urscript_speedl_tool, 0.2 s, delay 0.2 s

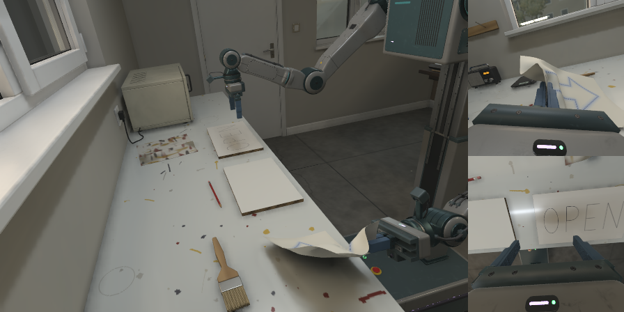R -36 382 1152, 0 100 0, -22 0 97, 110. L 202 463 443, -97 -6 -25, -25 30 92, 2. Camera 565, -5 45 89, 99 11 0

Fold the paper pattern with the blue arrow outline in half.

speedl(in_tool([0.000, 0.000, 0.000, 0.00, 0.00, 0.00]), a=5) # right
rq_move(0) # right
speedl(in_tool([-0.010, -0.014, -0.003, -0.01, 0.00, -0.22]), a=5) # left
rq_move(255) # left
